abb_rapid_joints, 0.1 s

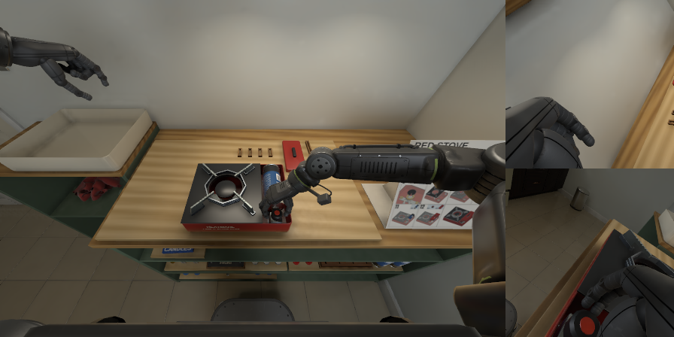R joints 93 48 -109 119 111 -45 -30, 368 -70 104, -19 -1 -98, -1 100 -1, 43, tips 13 11 104, 20 67 105, 5 67 105, -9 34 55, -18 33 49. L joints 140 76 -115 94 116 -59 -15, 525 360 405, 26 -16 -95, -81 50 -31, 22, tips 12 -15 105, 13 -63 106, 5 -37 62, -8 -34 55, -18 -33 50. Torso joints 749. Base. Head 0 48. Camera 132 1 568, 67 0 -74, 0 -100 0
T_ROB_R: MoveAbsJ [92.7,48.2,-109.2,119.1,111.1,-44.9,-30.1], vmax, fine, tool0;
T_ROB_R: g_MoveTo 42.6;
T_ROB_R: Set_thumb [12.7,11.4,104.3];
T_ROB_R: Set_index [19.9,66.6,105.2];
T_ROB_R: Set_middle [5.4,66.8,105.3];
T_ROB_R: Set_ring [-8.6,33.8,55.0];
T_ROB_R: Set_little [-17.9,32.9,49.2];
T_ROB_L: MoveAbsJ [139.8,76.4,-115.0,94.4,116.2,-59.3,-14.5], vmax, fine, tool0;
T_ROB_L: g_MoveTo 21.8;
T_ROB_L: Set_thumb [12.4,-15.4,104.5];
T_ROB_L: Set_index [12.7,-63.1,105.6];
T_ROB_L: Set_middle [5.2,-36.7,62.3];
T_ROB_L: Set_ring [-8.1,-33.5,55.5];
T_ROB_L: Set_little [-18.2,-32.6,49.6];
Set_torso [749.2];
Set_base [0.0,0.0,0.0];
Set_head [0.0,47.9];

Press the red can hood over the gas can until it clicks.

T_ROB_R: MoveAbsJ [95.0,48.6,-108.6,119.9,112.9,-46.1,-29.5], vmax, fine, tool0;
T_ROB_R: g_MoveTo 42.5;
T_ROB_R: Set_thumb [12.7,11.3,104.1];
T_ROB_R: Set_index [19.9,66.4,105.2];
T_ROB_R: Set_ring [-8.6,33.9,55.3];
T_ROB_R: Set_little [-17.3,32.9,49.4];
T_ROB_L: MoveAbsJ [139.7,76.6,-115.1,94.6,116.1,-59.1,-14.5], vmax, fine, tool0;
T_ROB_L: g_MoveTo 21.9;
T_ROB_L: Set_thumb [12.5,-15.5,104.6];
T_ROB_L: Set_index [12.7,-63.4,105.5];
T_ROB_L: Set_middle [5.2,-36.7,62.5];
T_ROB_L: Set_ring [-8.2,-33.5,55.6];
T_ROB_L: Set_little [-17.9,-32.6,49.0];
Set_torso [751.2];
Set_base [0.0,0.1,0.0];
